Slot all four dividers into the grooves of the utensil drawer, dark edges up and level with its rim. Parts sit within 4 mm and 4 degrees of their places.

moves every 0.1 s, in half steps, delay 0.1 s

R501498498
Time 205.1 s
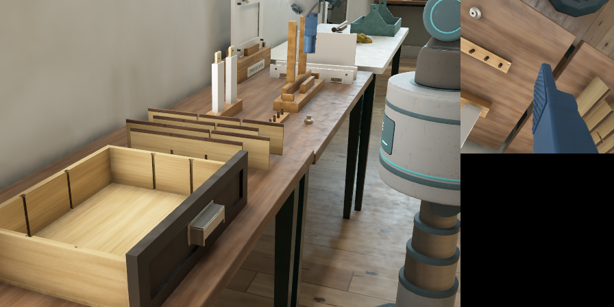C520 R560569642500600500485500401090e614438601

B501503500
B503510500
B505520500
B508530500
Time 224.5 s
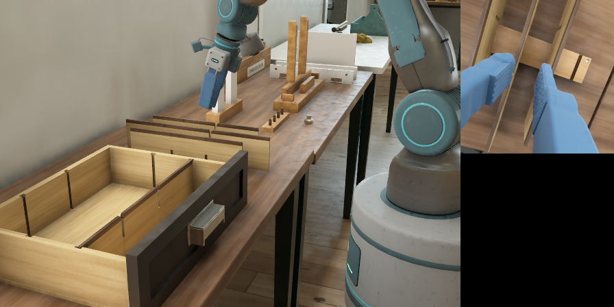C520 R489595591470595511536500593026e567485528

R499534541
R497524516
R499510502
hold
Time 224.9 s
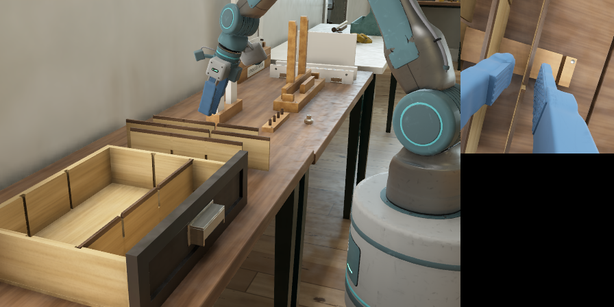C520 R488601597469594513538500592026e564488532

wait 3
R501498496
R501498493
hold
hold
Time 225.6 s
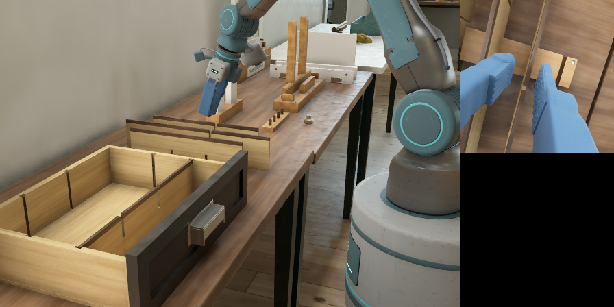C520 R488601596469594513538499592026e564488532

hold
R498508499
R494520500500502500500
R490534502
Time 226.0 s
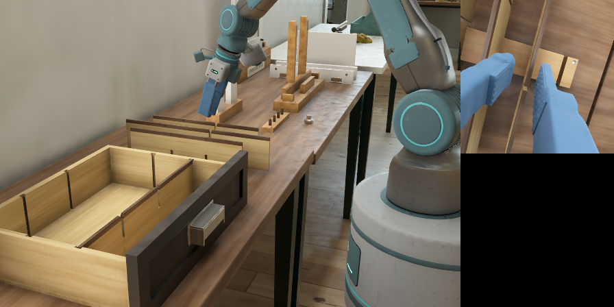C520 R488603596469594513538499592026e562489533

R487542502499500502500
R487538502
R490528499
R493518496
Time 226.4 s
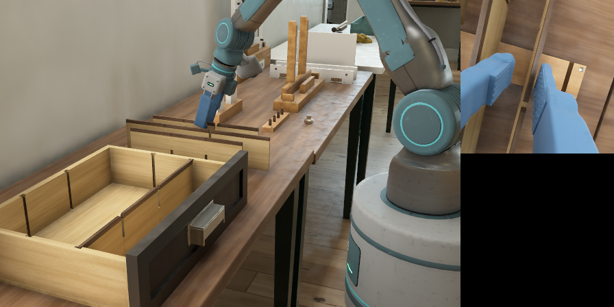C520 R485611597469594512539500592026e558493537

R495512496
hold
hold
R501496498500500500474
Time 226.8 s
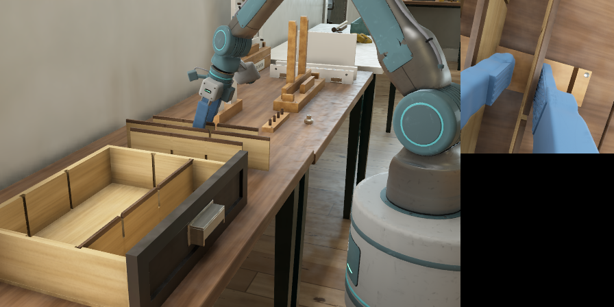C520 R484614597469594513539500592026e557493538

hold
hold
hold
hold
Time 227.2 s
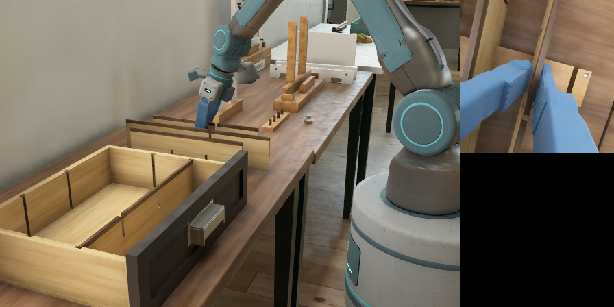C520 R484614597469594512539500592005e557494538

hold
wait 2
R503488497
R503474497
R501448498
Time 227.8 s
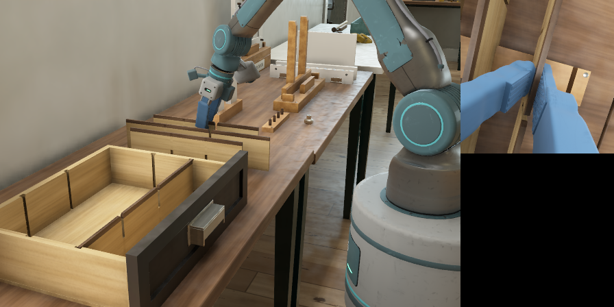C520 R484612597469594513539500592005e558493537

R500424497
R499404492
R496394483500498500500
R489400464500492500500
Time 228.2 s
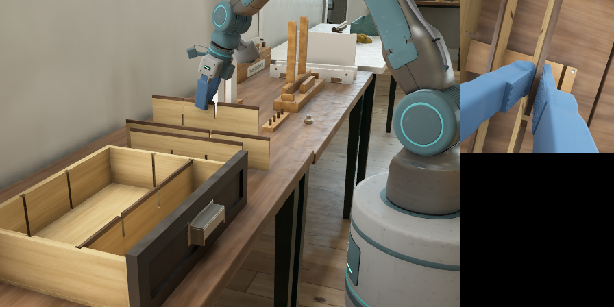C520 R483593595469594512538500592005e564487530

R481414445500482500500
R478438437500472500500
R479460438500466500500
R483478443499464502500
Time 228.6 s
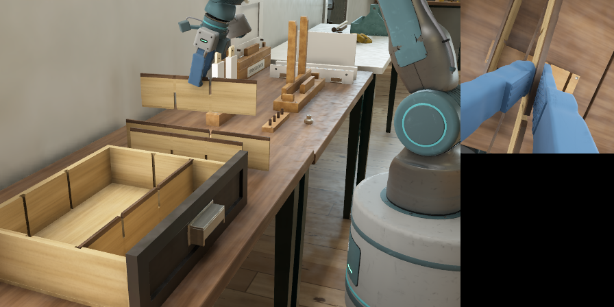C520 R479580583468594507520499598005e567483523

R484484447499462502500
R484488447499462502500
R486490446500462500500
R486494446500462500500
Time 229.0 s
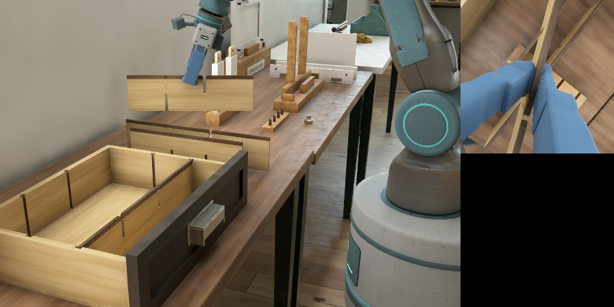C520 R475578572467594498492500600005e567482521

R484496447499462502500
R484496447499462502500
R486496446500462500500
R486496446500464500500
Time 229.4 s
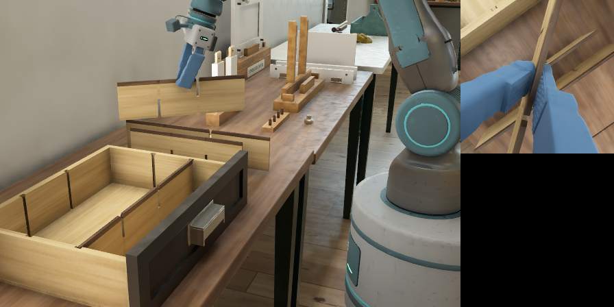C520 R472578561469594488464500593005e565483519

R486496446499464502500
R486496446499462502500
R486498446500462500500
R484498447500462500500
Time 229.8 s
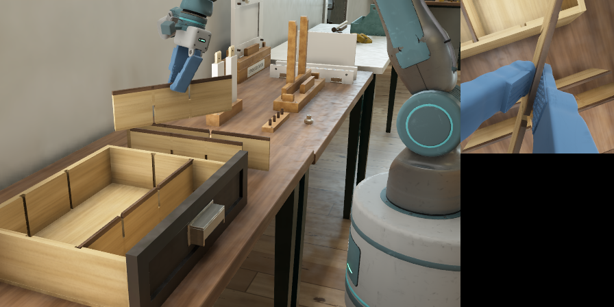C520 R468578550474594480439500579005e562484518

R487498447500462500500
R487496447499464502500
R487494447499464502500
R487496447498462499500
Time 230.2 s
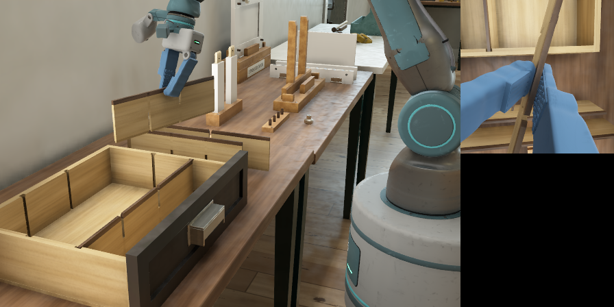C520 R465577539480594474419499559005e558485516

R486498449500462500500
R486498449499462502500
R487496447499464502500
R489498448500464500500
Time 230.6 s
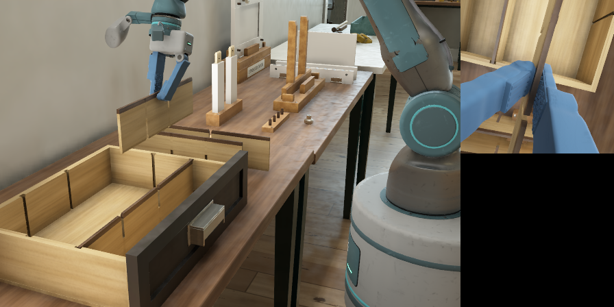C520 R462578528489594469406500533005e553487514

R486496449500462500500
R487496450499462502500
R487498450499464502500
R487496450499464502500
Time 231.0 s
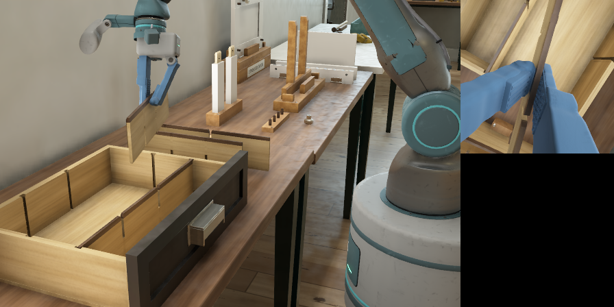C520 R458578517498595467400499506005e547490511

R486498449500462500500
R486498449500462500500
R487498450498462499500
R489496451497464500500
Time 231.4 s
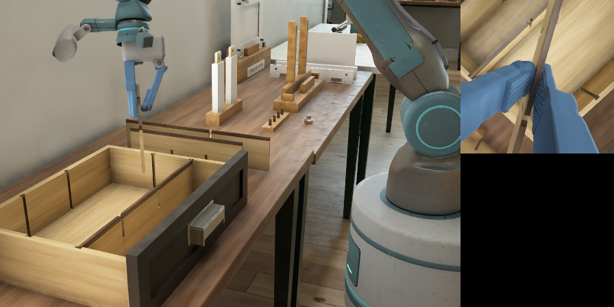C520 R455578506508595468403500477005e540494508

R487496450499464502500
R487496450499462502500
R486498451500462500500
R486498451500464500500
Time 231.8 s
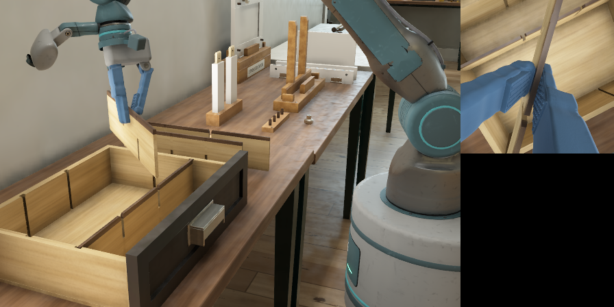C520 R452578495516595471413500450005e534499503

R488498453500464500500
R488498453499462502500
R486498451499462502500
R486498451500464500500
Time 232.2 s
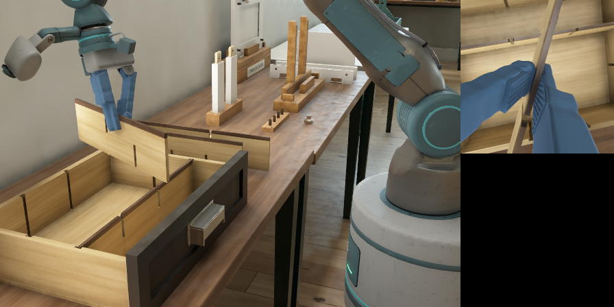C520 R448578485523595477431499428005e528504497

R486498451498464499500
R486500446497462500500
R482504440499464502500
R480510433500472500500
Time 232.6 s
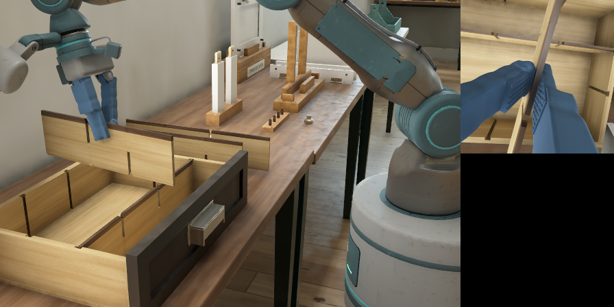C520 R444578473528595484454499411005e521512489

R480516433500482500500
R485520453
R494518476
hold
